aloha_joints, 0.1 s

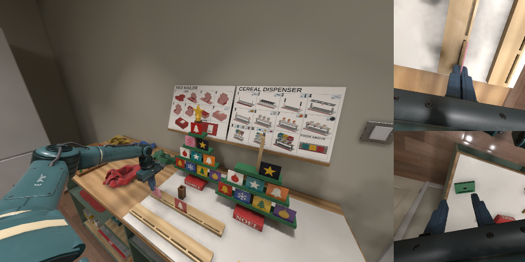R joints 123 85 -108 132 100 -90 17, 337 -313 258, 15 10 -98, -51 86 1, 42. L joints 92 70 -114 70 108 -70 85, 452 516 74, 0 -14 -99, -100 -1 0, 1. Torso joints 412. Base. Head 31 20. Camera 109 48 581, 81 48 -34, 52 -86 0
[1.604, 1.227, -1.993, 1.215, 1.877, -1.221, 1.489, 0.01, 2.154, 1.487, -1.881, 2.300, 1.743, -1.564, 0.289, 0.38, 0.412, 0.000, 0.000, 0.000, 0.541, 0.350]

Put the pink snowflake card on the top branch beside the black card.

[1.648, 1.245, -1.974, 1.243, 1.855, -1.275, 1.513, 0.00, 2.154, 1.488, -1.881, 2.300, 1.742, -1.564, 0.289, 0.38, 0.412, 0.000, 0.000, 0.000, 0.539, 0.350]
